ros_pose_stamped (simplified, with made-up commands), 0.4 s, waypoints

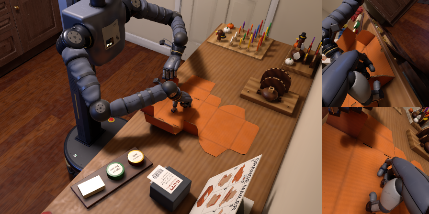R 528 -8 -2, 1 1 -100, 27 96 1, 25, tips 16 19 106, 16 75 107, 6 44 74, -10 40 66, -22 39 60. L 400 102 46, 17 -13 -98, 1 99 -14, 13, tips 17 -28 106, 17 -67 108, 6 -44 74, -10 -40 66, -21 -39 60. Base. Camera 999 -1115 1118, -34 65 -68, 86 51 6
right_pose: {position: {x: 0.5279, y: -0.0081, z: -0.0015}, orientation: {x: 0.134, y: 0.991, z: 0.006, w: 0.005}}
right_gripper: {position: 0.0255}
right_thumb: {thumb_x: 0.0160, thumb_y: 0.0186, thumb_z: 0.1063}
right_index: {index_x: 0.0164, index_y: 0.0746, index_z: 0.1072}
right_middle: {middle_x: 0.0065, middle_y: 0.0436, middle_z: 0.0742}
right_ring: {ring_x: -0.0102, ring_y: 0.0405, ring_z: 0.0658}
right_little: {little_x: -0.0215, little_y: 0.0387, little_z: 0.0596}
left_pose: {position: {x: 0.4002, y: 0.1016, z: 0.0460}, orientation: {x: -0.002, y: 0.994, z: -0.068, w: 0.088}}
left_gripper: {position: 0.0127}
left_thumb: {thumb_x: 0.0174, thumb_y: -0.0275, thumb_z: 0.1062}
left_index: {index_x: 0.0173, index_y: -0.0668, index_z: 0.1079}
left_middle: {middle_x: 0.0062, middle_y: -0.0437, middle_z: 0.0741}
left_ring: {ring_x: -0.0099, ring_y: -0.0402, ring_z: 0.0660}
left_little: {little_x: -0.0213, little_y: -0.0393, little_z: 0.0596}
base: {forward: 0.0000, left: 0.0000, turn_left: 0.000}

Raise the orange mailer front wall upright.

right_pose: {position: {x: 0.5266, y: -0.0089, z: -0.0187}, orientation: {x: 0.135, y: 0.991, z: 0.000, w: -0.002}}
right_gripper: {position: 0.0336}
right_thumb: {thumb_x: 0.0189, thumb_y: 0.0157, thumb_z: 0.1082}
right_index: {index_x: 0.0144, index_y: 0.0856, index_z: 0.1112}
right_middle: {middle_x: 0.0065, middle_y: 0.0436, middle_z: 0.0743}
right_little: {little_x: -0.0212, little_y: 0.0386, little_z: 0.0596}
left_pose: {position: {x: 0.4028, y: 0.1020, z: 0.0447}, orientation: {x: -0.002, y: 0.994, z: -0.068, w: 0.086}}
left_gripper: {position: 0.0043}
left_thumb: {thumb_x: 0.0175, thumb_y: -0.0326, thumb_z: 0.1062}
left_index: {index_x: 0.0183, index_y: -0.0590, index_z: 0.1080}
left_middle: {middle_x: 0.0062, middle_y: -0.0432, middle_z: 0.0738}
left_ring: {ring_x: -0.0100, ring_y: -0.0403, ring_z: 0.0656}
left_little: {little_x: -0.0205, little_y: -0.0393, little_z: 0.0593}
